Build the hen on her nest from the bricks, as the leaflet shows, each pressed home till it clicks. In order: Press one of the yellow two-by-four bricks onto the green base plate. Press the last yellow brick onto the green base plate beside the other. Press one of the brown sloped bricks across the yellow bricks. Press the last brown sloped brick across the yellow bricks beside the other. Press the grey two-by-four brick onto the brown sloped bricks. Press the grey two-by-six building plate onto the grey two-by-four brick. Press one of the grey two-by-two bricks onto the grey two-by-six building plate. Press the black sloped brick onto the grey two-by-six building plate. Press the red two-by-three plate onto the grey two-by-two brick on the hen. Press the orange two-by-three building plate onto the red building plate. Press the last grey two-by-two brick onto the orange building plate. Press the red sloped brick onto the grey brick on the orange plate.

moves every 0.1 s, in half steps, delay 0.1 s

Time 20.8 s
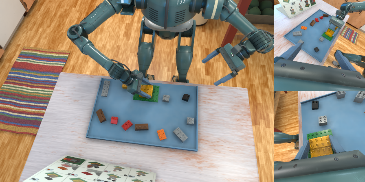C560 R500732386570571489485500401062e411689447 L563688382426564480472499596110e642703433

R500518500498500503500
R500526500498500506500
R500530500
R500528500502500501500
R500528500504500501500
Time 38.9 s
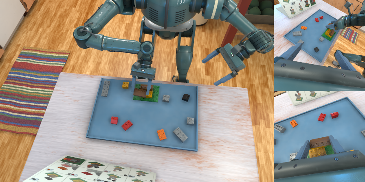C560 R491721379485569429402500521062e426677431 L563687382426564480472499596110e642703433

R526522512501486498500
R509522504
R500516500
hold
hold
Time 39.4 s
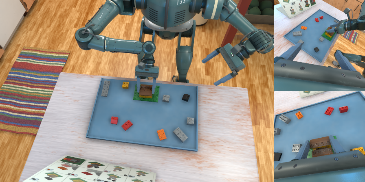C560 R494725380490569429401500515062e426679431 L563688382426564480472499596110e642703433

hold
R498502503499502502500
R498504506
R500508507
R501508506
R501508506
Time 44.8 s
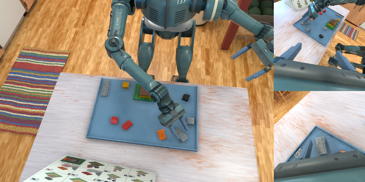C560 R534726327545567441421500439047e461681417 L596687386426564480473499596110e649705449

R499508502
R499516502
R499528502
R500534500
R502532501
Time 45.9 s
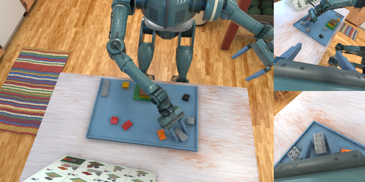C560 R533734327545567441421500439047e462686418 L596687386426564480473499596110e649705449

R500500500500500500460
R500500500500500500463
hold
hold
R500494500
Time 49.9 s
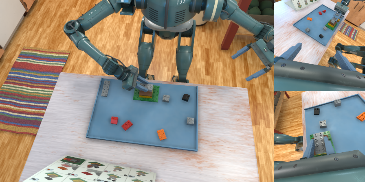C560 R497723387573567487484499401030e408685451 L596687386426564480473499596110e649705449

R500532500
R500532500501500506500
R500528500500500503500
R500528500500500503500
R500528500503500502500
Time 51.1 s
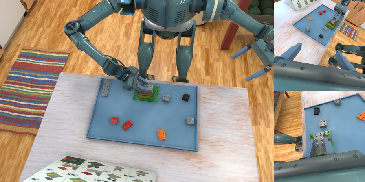C560 R497723387573567487484498401030e408686451 L596687386426564480473499596110e649705449

R500498500502500501518
hold
hold
hold
hold
R500490500
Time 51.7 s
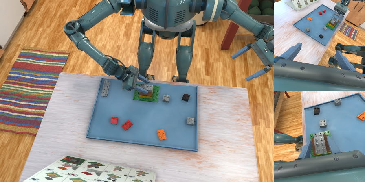C560 R497723387573568488484499401048e408685450 L596687386426564480473499596110e649705449

R494478501
R480460503
R462452505500498503540
R436470510502498504540
R413498514502498504540
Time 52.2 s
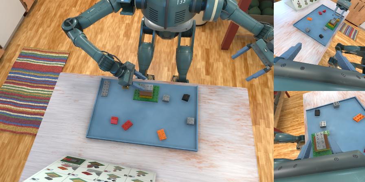C560 R489715388572569488485499401062e405681454 L596687386426564480473499596110e649705449

R401516517502498504540
R399522516501498506540
R402524515501498506500e479490546
R402524515501498506500
R402524515
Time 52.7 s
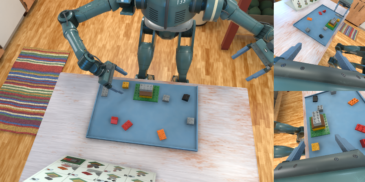C560 R463720392569572490486499401107e398680468 L596687386426564480473499596110e649705449

R402526515501498506500
R411524514
R427522511502500504500
R455524507500500503500
R480524503
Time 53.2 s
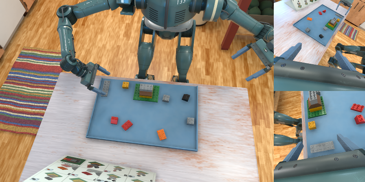C560 R443726395567574491487500401110e396681475 L596687386426564480473499596110e649705449

R494516501
hold
hold
hold
R503506500
R503516500502500501500
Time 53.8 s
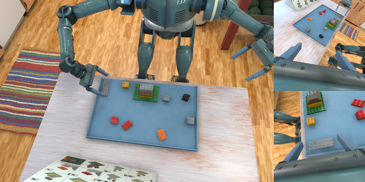C560 R442728396566574491487499401110e396681475 L596687386426564480473499596110e649705449

R503530500
R500536500
R500532500
R500522500
R500512500
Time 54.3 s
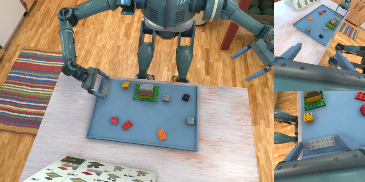C560 R443735395566575492487500401110e397683474 L596687386426564480473499596110e649705449

R500504500500498500460
R500500500500500500460
R500500500500500500460
R499500502500500500460
R500500500500500500490
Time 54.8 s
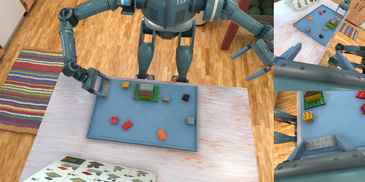C560 R442736396566575492488500401095e397684474 L596687386426564480473499596110e649705449

R500500500500500500490
R500498500500500500490
R502488501
R506476499500504500500
R518458496500516500500
R533448492500530500500
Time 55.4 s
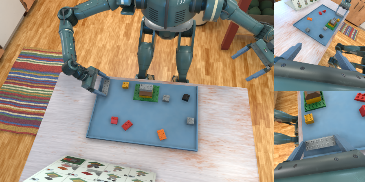C560 R444731395566575489483500401095e396682475 L596687386426564480473499596110e649705449

R549454491500544500500
R558466488500552500500
R563472489500556500500
R563474489500554500500
R563474489500556500500e501484488
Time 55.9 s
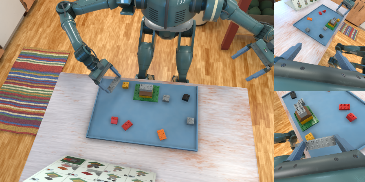C560 R459722392554575461442499418095e395678480 L596687386426564480473499596110e649705449

R563476489501554498500
R563474489501556498500
R561476488500556500500
R559474486500556500500
R561474485500556500500
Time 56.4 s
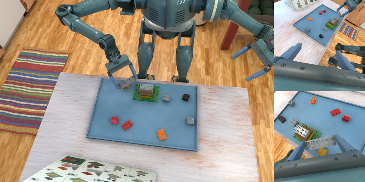C560 R475716390530575441411500455095e398677467 L596687386426564480473499596110e649705449

R561474485498556499500
R561474485498558499500
R561480488500558500500e592494377
R555490488500554500500
R545512493499542502500
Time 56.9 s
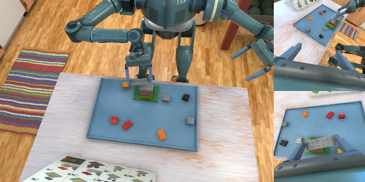C560 R491710386498574433400500503095e418677437 L596687386426564480473499596110e649705449

R529532494499528502500
R514538498
R504530501
R500516500501500498500
hold
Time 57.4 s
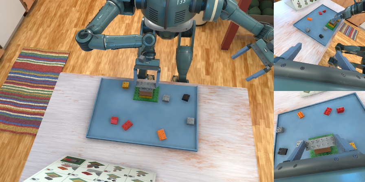C560 R495717385489574434401500515095e426682431 L596687386426564480473499596110e649705449

hold
hold
R500504500
R500510500498500499500
R500510500
R500506500
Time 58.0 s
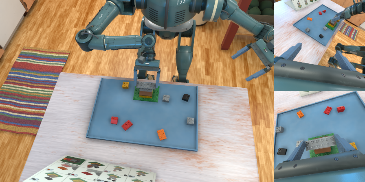C560 R495718385490574433401500516095e426683431 L596688386426564480473499596110e649705449

R500504500
R500504500
R500504500
hold
hold
R500506500
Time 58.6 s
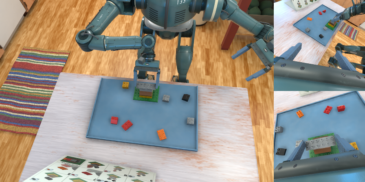C560 R495719385490574433401501516095e426683431 L596687386426564480473499596110e649705449

R500512500
R500520500501500498500
R500528500
R500532500507500498500
R500530500511500498500
R500528500510500500500
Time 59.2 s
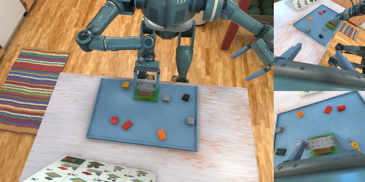C560 R495720385490573432401501516095e426684432 L596687386426564480473499596110e649705449

R500528500508500503500
R500526500505500504500
R500522500503500500500
R500512500
R500502500
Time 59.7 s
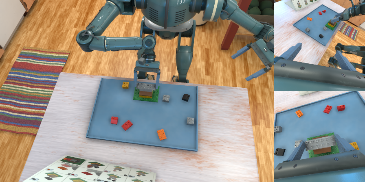C560 R495720385489573433401500516095e426684431 L596687386426564480473499596110e649705449

R500500500502500497500
R500500500501500498500
hold
hold
R502500501500500500511
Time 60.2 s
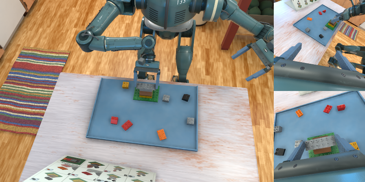C560 R495720385489574433401500516095e426684431 L596687386426564480473499596110e649705449

hold
R500498500
hold
R500498500501500498504
R500500500
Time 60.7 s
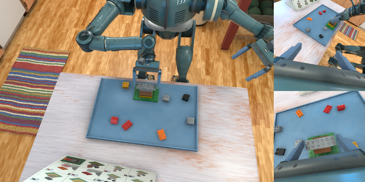C560 R495720385490574434401500516110e426684431 L596687386426564480473499596110e649705449

R500500500
R500490500
R500476500
R503452500e503466492
R504430498503502500460
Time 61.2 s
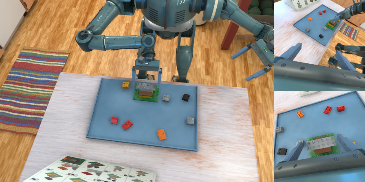C560 R495715385490574434401501516110e426681431 L596687386426564480473499596110e649705449

R512412494508502499460
R521410488516502499460e531434478 Le498500499
R543430479528506496460e555424468
R564454473534510495460e572420466
R580478469514510498500e588444465
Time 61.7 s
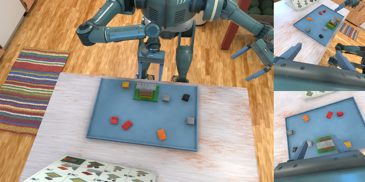C560 R504696381490585449402500520069e437663424 L596687386426564480473499596110e649705449

R580498469488510503500
R566536474471508506500
R546572481470506508500
R526596492479502505500
R515600496488500503500
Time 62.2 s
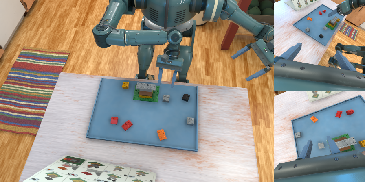C560 R518707375482575437404500526047e453665418 L596687386426564480473499596110e649705449

R508594499493500500500
R503580500
R502560501
R500538500
R502518501
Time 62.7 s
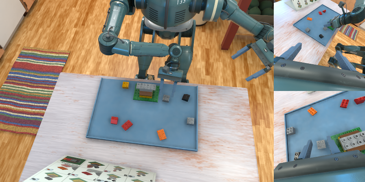C560 R519726375482573434404500527047e455675418 L596687386426564480473499596110e649705449

R500504500
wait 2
R500508500
R498516499499500502500
R498528499
R498536499
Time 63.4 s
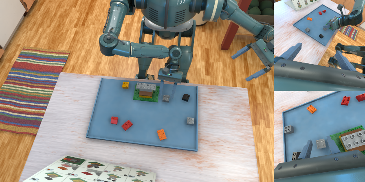C560 R519728375482573434404500526047e456677418 L596687386426564480473499596110e649705449

R500534500
R500524500
R500512500
hold
hold
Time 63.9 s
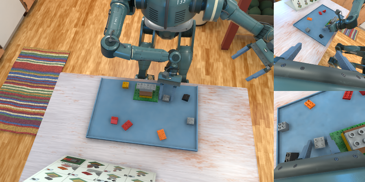C560 R519735375482573434404500526047e456680418 L596687386426564480473499596110e649705449

R500498500502500501460
R500498500502500501460
R500500500500500500460
R500500500
hold
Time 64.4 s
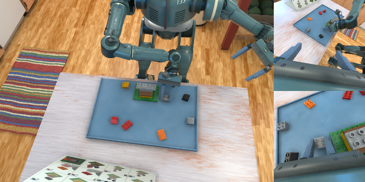C560 R519735375482573434404499526030e456680418 L596687386426564480473499596110e649705449

hold
R500498500e501490498
R500488500
R500472500
R499446502
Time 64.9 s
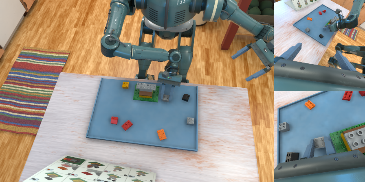C560 R519732375482573434404500526030e456678418 L596688386426564480473499596110e649706449

R494422501
R478410506
R457412515500496500500
R428436524500492500500
R408464532500490500500
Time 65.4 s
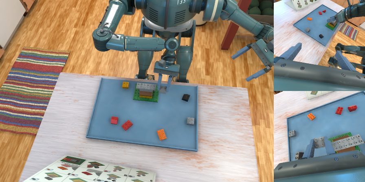C560 R511712378484573433403500523030e445667421 L596687386426564480473499596110e649706449

R400484536500490500500
R402494535500492500500e394490561
R419504530502492501500
R439514522502494501500
R467524511
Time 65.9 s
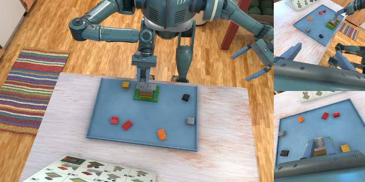C560 R488711386489573432401500516030e420666435 L596687386426564480473499596110e649705449

R489526505
R499516502
hold
hold
hold
R500506497
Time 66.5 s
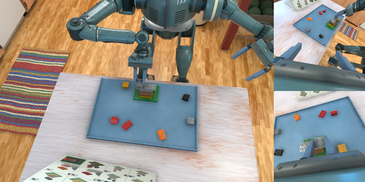C560 R487714387489573432401500516030e419668436 L596688386426564480473499596110e649705449

R501510496
R501510496
R501506498
R500504500
R502504501
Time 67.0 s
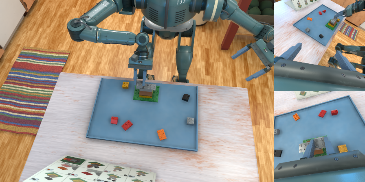C560 R487716386489573432401499516030e419669436 L596687386426564480473499596110e649705449

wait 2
R499500502
R499498502
hold
R502500501
R500504500
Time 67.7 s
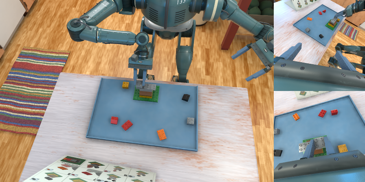C560 R487716386489573432401500516030e419669436 L596688386426564480473499596110e649705449

hold
R500502500
R500502500
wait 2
R500508500
R500512500501500498500
R500516500504500498500
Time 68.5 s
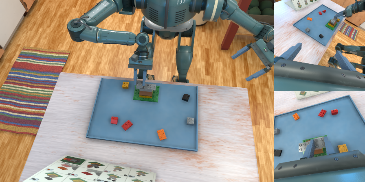C560 R487716387489572432401500516030e419670436 L596687386426564480473499596110e649705449

R500520500
R500518500504500501500
R500520500
hold
R500520500503500500500
hold
R500518500501500498500
R500512500
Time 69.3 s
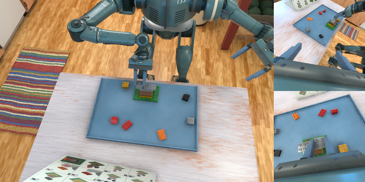C560 R487717386489573432401500516030e419671436 L596688386426564480473499596110e649705449

R500508500
R500506500
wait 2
R500502500503500500514
R500500500503500500518
hold
